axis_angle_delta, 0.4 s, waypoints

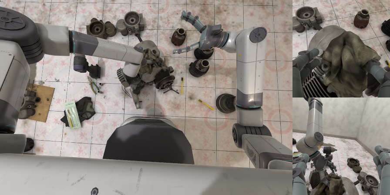R 654 -120 618, 19 98 -7, 96 -17 23, 126, tips 0 -75 146, 12 74 147, -12 74 147. L 674 52 357, 63 -21 -75, -31 -95 1, 87, tips 0 53 146, 12 -52 147, -12 -52 147. Camera 332 3 1055, 9 3 -100, 4 -100 -3

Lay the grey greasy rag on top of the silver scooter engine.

right position: 0.0 0.0 0.1; rotation: 0.00 1.00 0.07 0.1
left position: 0.0 0.0 0.2; rotation: -0.05 -0.29 -0.96 0.2; gripper: 9.3; thumb: 0.0 0.4 0.0; index: 0.0 -0.4 0.0; middle: 0.0 -0.3 0.0
